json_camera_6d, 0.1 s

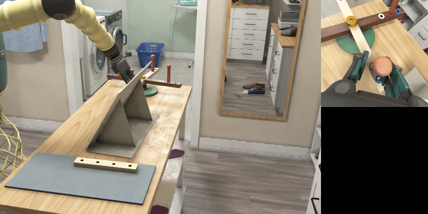R -149 -130 1816, 44 70 56, 47 35 -81, 42. Camera 715, 1 -92 -40
{"arm": {"position": [-0.149, -0.130, 1.816], "rotation": [0.764, -0.620, 0.178, 0.475, 0.354, -0.806], "gripper": 0.042}}

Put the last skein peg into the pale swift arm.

{"arm": {"position": [-0.159, -0.133, 1.808], "rotation": [0.765, -0.619, 0.179, 0.475, 0.354, -0.806], "gripper": 0.042}}
